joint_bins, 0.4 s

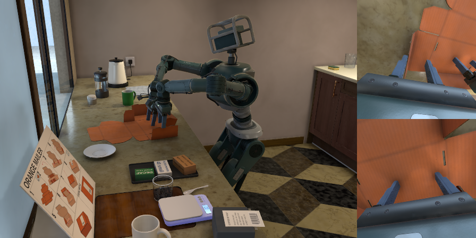R joints 103 22 -112 97 90 -68 65, 487 -58 16, 19 3 -98, 16 -99 0, 90. L joints 116 45 -116 105 -70 70 -117, 456 173 87, 4 -16 -99, 17 -97 17, 45. Torso joints 374. Base. Camera 703 1747 692, -20 -92 -34, -98 21 0

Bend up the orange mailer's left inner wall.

128 128 128 128 128 128 128 208 114 110 133 121 129 105 137 104 128 128 128 128
